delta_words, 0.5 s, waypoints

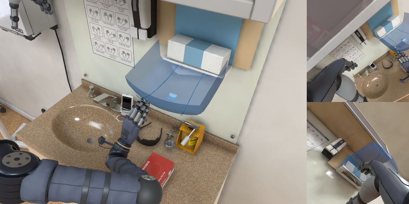R -42 696 711, 65 -6 76, -4 -100 -5, 93, tips 15 -7 124, 21 101 125, 4 100 126, -13 101 122, -28 101 104. L -348 298 694, 0 100 0, -53 0 -85, 96, tips 15 12 123, 21 -106 124, 4 -106 125, -13 -107 122, -28 -104 102. Camera 1042, 0 67 74, 100 0 0

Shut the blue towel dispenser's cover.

R right 26 up 57 near 30 tipaway 2 ccw 1 tipright 2t500500500i500499500m500500500r500499500l500500500 L left 1 away 1
